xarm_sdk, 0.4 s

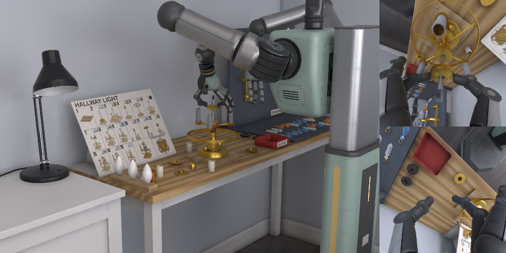R 482 -275 214, 0 0 -100, -68 73 0, 37, tips 0 -28 145, 23 103 129, 0 27 146, -23 102 129. L 506 -24 218, 11 -33 -94, 92 40 -3, 40, tips 0 28 129, 23 -79 145, 0 -30 131, -23 -77 145. Base. Camera -854 1641 630, 65 -73 -23, -75 -66 0
right.set_servo_cartesian([482.3, -275.4, 214.3, -179.7, -0.1, -136.9])
right.set_gripper_position(249)
right.move_thumb(0.0, -28.1, 145.2)
right.move_index(23.0, 102.6, 129.0)
right.move_middle(0.0, 26.6, 146.3)
right.move_ring(-23.0, 102.2, 129.0)
left.set_servo_cartesian([506.3, -23.5, 218.0, -178.0, 20.2, 114.2])
left.set_gripper_position(271)
left.move_thumb(0.0, 28.3, 128.8)
left.move_index(23.0, -78.6, 144.9)
left.move_middle(0.0, -29.7, 130.8)
left.move_ring(-23.0, -77.4, 144.9)
base.move(0.0, 0.0, 0.0)

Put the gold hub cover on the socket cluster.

right.set_servo_cartesian([482.4, -275.9, 214.2, -179.7, -0.1, -136.9])
right.set_gripper_position(248)
right.move_thumb(0.0, -28.0, 145.1)
right.move_index(23.0, 102.4, 129.4)
right.move_middle(0.0, 26.0, 146.2)
right.move_ring(-23.0, 102.3, 128.9)
left.set_servo_cartesian([506.9, -23.4, 171.6, -177.7, 29.3, 115.1])
left.set_gripper_position(170)
left.move_thumb(0.0, 22.6, 126.8)
left.move_index(23.0, -78.5, 145.0)
left.move_middle(0.0, -18.3, 126.8)
left.move_ring(-23.0, -77.4, 144.8)
base.move(0.0, 0.2, 0.0)
